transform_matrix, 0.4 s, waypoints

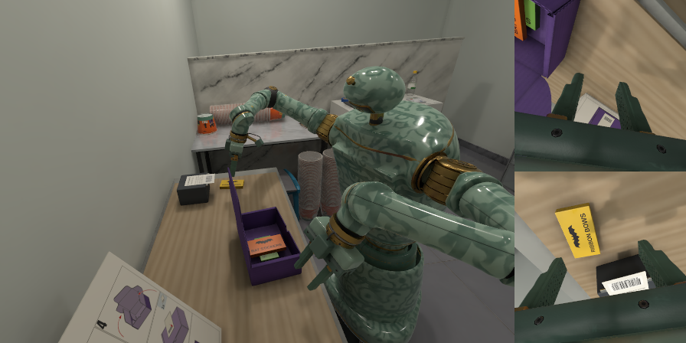R 550 -309 115, 23 -9 -97, 39 92 0, 89. L 558 249 113, 46 -20 -87, -7 97 -25, 41. Base. Camera 768 559 567, -30 -83 -47, -92 38 -6
right matrix: -0.891 0.390 0.231 0.550 0.379 0.921 -0.095 -0.309 -0.250 0.003 -0.968 0.115; gripper: 0.089
left matrix: -0.886 -0.068 0.458 0.558 -0.175 0.965 -0.195 0.249 -0.429 -0.253 -0.867 0.113; gripper: 0.041
base: 0.000 0.000 0.000

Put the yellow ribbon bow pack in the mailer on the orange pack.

right matrix: -0.887 0.401 0.229 0.553 0.388 0.916 -0.103 -0.338 -0.251 -0.002 -0.968 0.090
left matrix: -0.885 -0.058 0.461 0.558 -0.163 0.968 -0.192 0.249 -0.436 -0.245 -0.866 0.113
